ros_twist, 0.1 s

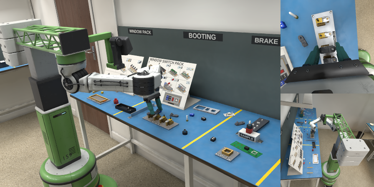R 498 381 919, 33 -1 -95, -1 -100 0, 53. Base. Camera 1516 -553 1581, -72 59 -37, 66 75 -10

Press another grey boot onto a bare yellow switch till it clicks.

twist: {linear: {x: 0.007, y: 0.005, z: -0.033}, angular: {x: 0.02, y: 0.22, z: 0.05}}
gripper: {position: 0.044}
cmd_vel: {linear: {x: 0.000, y: 0.000}, angular: {z: 0.00}}
